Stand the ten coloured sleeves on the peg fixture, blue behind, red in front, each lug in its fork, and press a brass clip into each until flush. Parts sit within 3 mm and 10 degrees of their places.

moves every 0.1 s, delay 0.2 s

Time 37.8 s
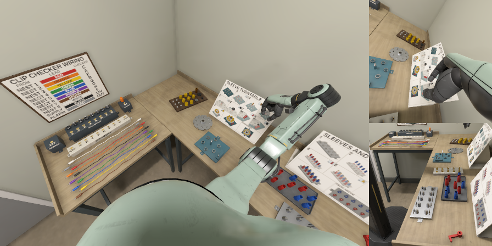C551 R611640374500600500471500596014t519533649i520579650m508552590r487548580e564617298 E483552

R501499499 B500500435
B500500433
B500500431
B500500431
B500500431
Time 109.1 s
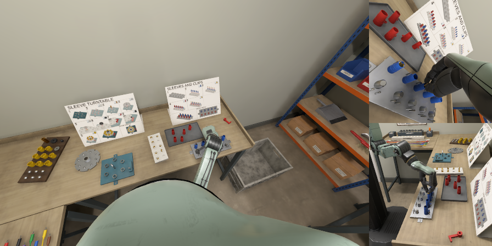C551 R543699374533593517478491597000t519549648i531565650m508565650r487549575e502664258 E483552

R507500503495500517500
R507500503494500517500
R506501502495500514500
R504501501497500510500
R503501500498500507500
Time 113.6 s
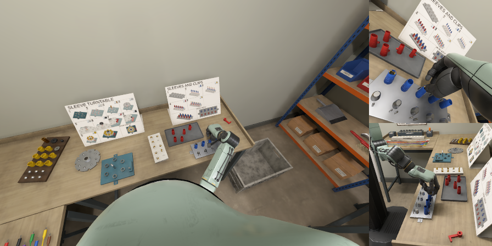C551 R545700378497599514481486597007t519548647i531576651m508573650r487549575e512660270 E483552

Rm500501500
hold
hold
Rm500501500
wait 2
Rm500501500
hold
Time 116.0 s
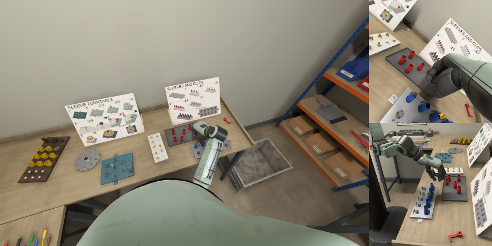C551 R521693375495599510457489590009t519548648i531576651m508576650r487549575e507661269 E483552

Rt500495501i500499500r500499503
Rt500492501i500500499m500501500r500499504
Rt500490500i500503499m500505499
Rt500489500i500507500m500508500r500500502
Rt500488500i500510500m500510500
Rt501488500i500511500m500511500
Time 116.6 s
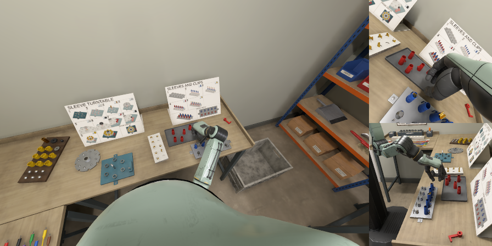C551 R521693375495599510458489590021t519538649i531578650m508579650r487548579e507661269 E483552

Rt501488500i500511500m500511500
Rt500489500i500511500m500511500
Rt500489500i500511500m500511500
Rt500489500i500511500m500511500
Rt500488500i500511500m500511500
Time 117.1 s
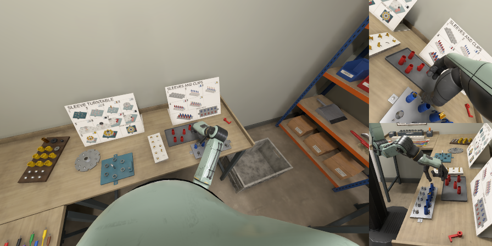C551 R521693375495599510458489590056t519520649i531595650m508596650r487548579e507661269 E483552

Rt500488500i500511500m500511500
R496500500500498500500t500509500i500494500m500494500
R487500500499495500500t500514500i500488500m500488500
R474499499498492499500t500512500i500489500
R460498498497487499500t500507500i500493500m500492500
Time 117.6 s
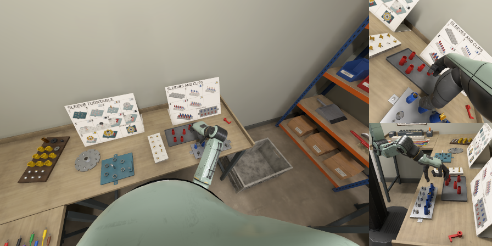C551 R520693375495599509456489589073t519512649i531603650m508605650r487548579e507661269 E483552

R447498497497483499500t500507500i500492500m500492500
R438498497497480499500t500508500i500490500m500490500
R434498495497479499500t500509500i500489500m500489500
R433499494498479499500t500510500i500489500m500489500
R433501493499480499500t500510500i500489500m500489500
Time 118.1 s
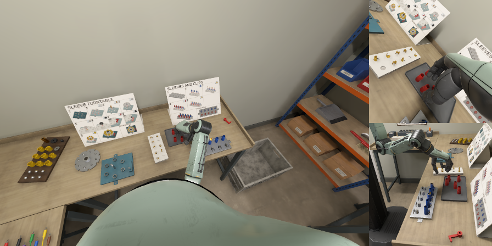C551 R493692373496600503431495572042t519527649i531588650m508589650r487548579e503661272 E483552

R434504492499480499500t500504500i500494500m500494500
R438510492499482500500t500504500i500495500m500494500
R448519492500486500500t500502499i500497499m500498499
R463524493501490499500m500498499r500500498
R481524495i500499500r500500501
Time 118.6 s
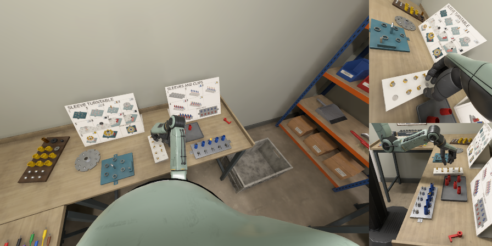C551 R458695369499600499410500543020t519537649i531575650m508576650r487548579e495659278 E483552

R493518498500499500500t500502500i500499500m500499500r500500499
Rr500500498
R500501500
Rm500499500r500500498
Rt500499500i500501500r500500503
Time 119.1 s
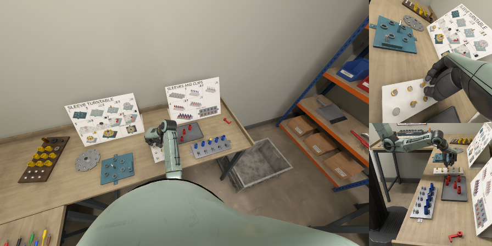C551 R450704368501600500407501537015t520540648i531573650m508574649r487549578e491659277 E483552

R498503499r500500503
R495509496500501501500
R494514495500502501500
R496515496
R499512498
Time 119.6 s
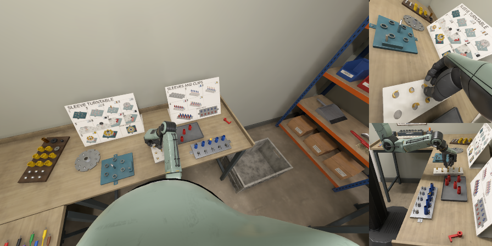C551 R449707366500600500408500538015t520539648i531574650m508573649r487548580e491660276 E483552

R500506500
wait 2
R500501500
R500500499t499503500i500496500m500496500
hold
Rt500504500i500496500m500496500
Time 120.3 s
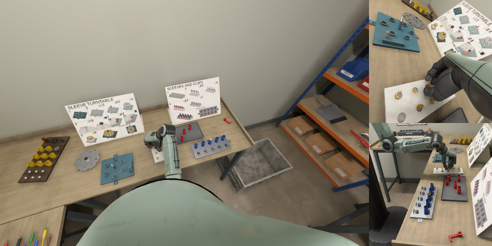C551 R448711366500600500408500539015t520539648i531574650m508573649r487548580e491660274 E483552

Rt500504500i500496500m500496500
Ri500496500m500496500
Rt500503500i500496500m500496500
Rt500504500i500495500m500496500
Rt500504500i500496500m500496500
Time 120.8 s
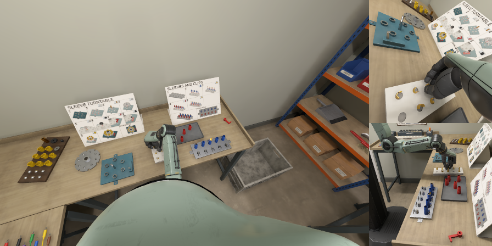C551 R448710366500600500408500539004t520544648i531567650m508566649r487548580e491660274 E483552

Rt500504500i500497500m500499500
R500501500t500500499i500501500
Rt500500499i500501500
Rt500499500m500501500
Rt500499500i500501500
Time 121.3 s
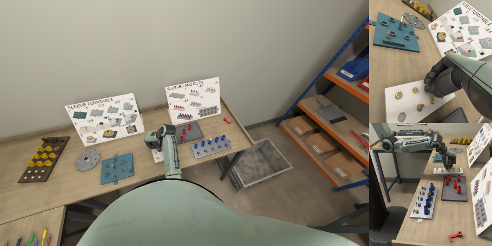C551 R448710366500600500408500539000t520546649i531564650m508564650r487548580e491660274 E483552

Rt500498500i500502500m500502500
Ri500502500
Rt500495501i500504500m500504500
Rt500491501i501510500m500507500
Rt500490501i500510500
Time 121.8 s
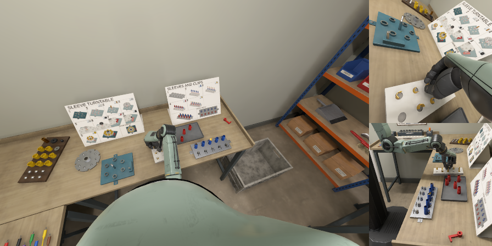C551 R448711366500600500408500539002t520545648i531565650m508566650r487548580e492660274 E483552

Rt500491500i500505500m500504500
Rt500493500
hold
hold
Rt499499500
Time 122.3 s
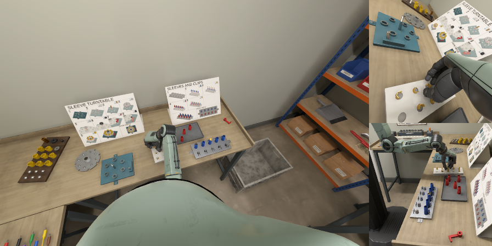C551 R448711366500600500408500539020t520535648i531574650m508573650r487548580e492660274 E483552

Rt499500501
hold
Rt500501501
hold
Rt500501500
Rt500502500
hold
Rt500504499i500499500m500498500
Rt500507499i500496500m500495500
Rt500507499
Rt500505500i500496500m500495500
Rt500504500i499495500m500495500
Rt500504500m500495500
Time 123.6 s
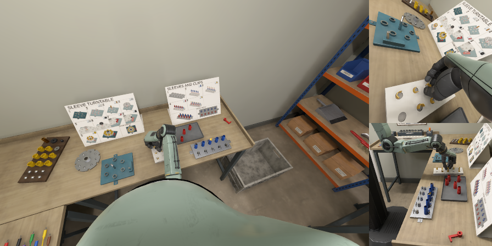C551 R448710366500600500408500539010t520540649i531571650m508569650r487548580e491660274 E483552

Rt500505500i500495500m500495500
Rt500505500i500495500
Rt500506500m500499500
Rt500504499i500500499m499498499
Rt500504498i500500499m499497498r500500497
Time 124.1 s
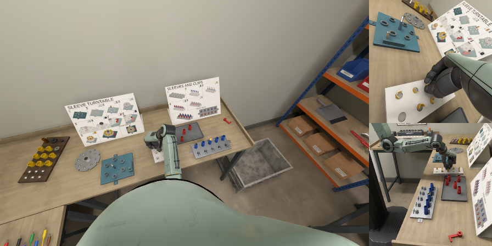C551 R448710366500600500408500539000t520544649i531564650m509563650r487548580e491660274 E483552

Rt500506498i499497499m499494498r500500496
hold
Rm500496499r500501497
hold
hold
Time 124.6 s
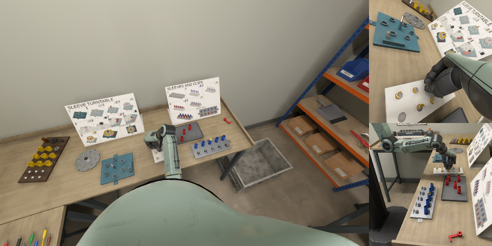C551 R448710366500600500408500539000t520547649i531563650m508561650r487549576e491660274 E483552

R500492499
R501482499
R507470503500500501500
R515462506500502502500
R529460510500505501500
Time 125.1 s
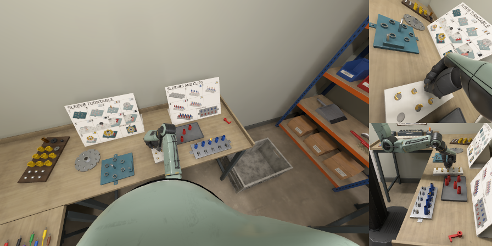C551 R448707365500600500408500539000t520546649i530563650m508561650r487550574e492660274 E483552

R543464512500507500500
R553473512500510500500
R558483512500513499500
R561491512500514498500
R562496511500514498500
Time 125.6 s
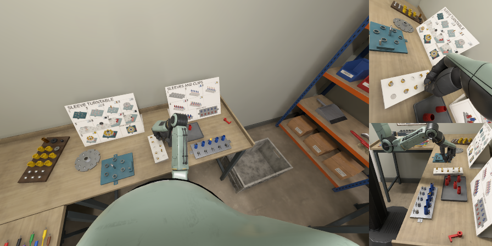C551 R466688370498600501413498549000t520546649i530563650m508561650r487550574e496659278 E483552

R562499510500515498500
R563501509501515497500
R563503508502515496500t499506499i500498500r500500499
R562505507503515496500
R562505507504515495500
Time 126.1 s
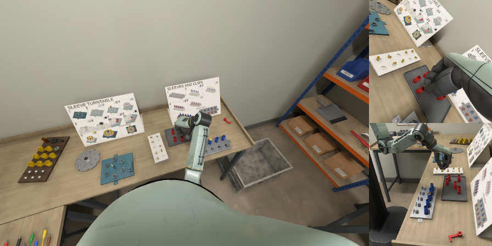C551 R500685376501600502429499570000t520546649i530563650m508561650r487550574e505658279 E483552

R562505507505514494500
R562506506505513493500
R562508505506513492500
R561508504507513491500
R559509503507511489500
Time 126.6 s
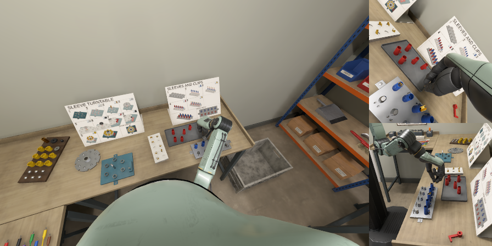C551 R534688380510599508450498587000t520547650i531563650m508561650r487550573e513658278 E483552

R553511503506509489500
R544513502505507489500
R527514501504504492500
R513515500502502495500
R504510500501501498500
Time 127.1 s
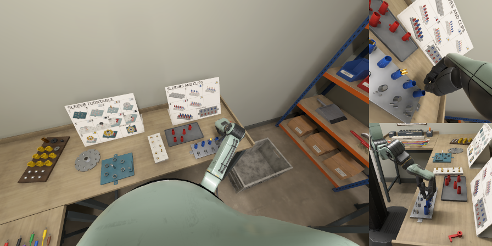C551 R565693382529594515466495594000t520547650i531563650m508561650r487550573e517657276 E483552

hold
hold
R499500500502504500500
R499500501503506500500t499505498m500497499
R499501500502504500500
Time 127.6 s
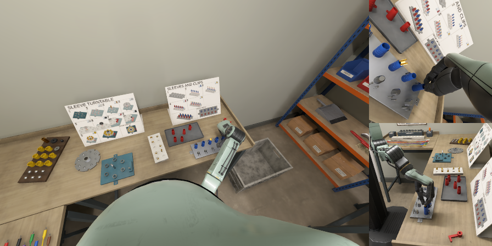C551 R569697382533593516468495595000t520547650i531563650m508561650r487550573e517658275 E483552

R499504500500502500500t499504498r500500501
R500505500
R500504500
R499502500i500499499
R497501500500500501500
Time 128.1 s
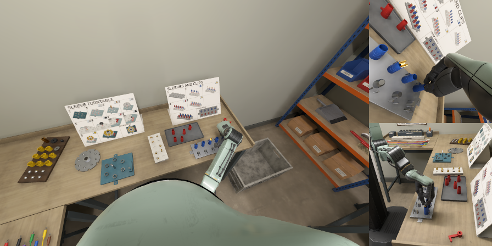C551 R568699382534593516474492596000t520546649i531562650m508561651r487550574e515659273 E483552

R499500501498500507500
R503499502496500514500r500500501
R507499503495500517500
R508500502494500517500
R506500502495500514500
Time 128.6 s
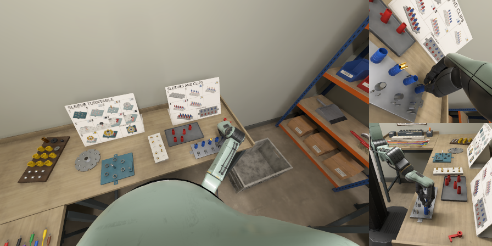C551 R568699383524596514475492597000t520546649i531562650m508561651r487550574e519657277 E483552

R504500501497500510500
R503501500498500507500
R503501500499500505500
R502500500499500503500
hold
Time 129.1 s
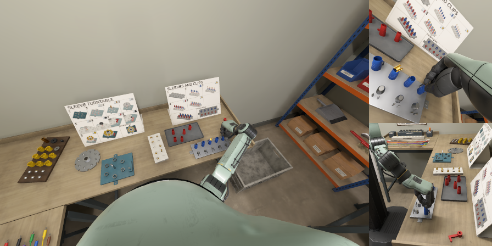C551 R570700383501600506477494597000t520546649i531562650m508561651r487550575e528651284 E483552

hold
hold
hold
hold
hold
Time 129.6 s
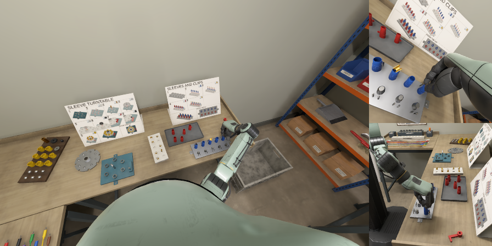C551 R570700383498600505477494597000t520546649i531562650m508561651r487550575e529650285 E483552

R500499500
hold
hold
hold
R500500500t500499500i500501500m500501500
Rt500499500
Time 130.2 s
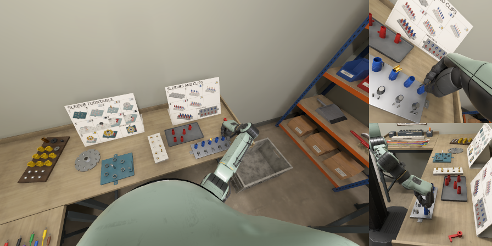C551 R570700383498600505477494597000t520546649i531562650m508561651r487550575e529650285 E483552

Rt500501500
Rt500501500i500501500m500501500
hold
Ri500501500
hold
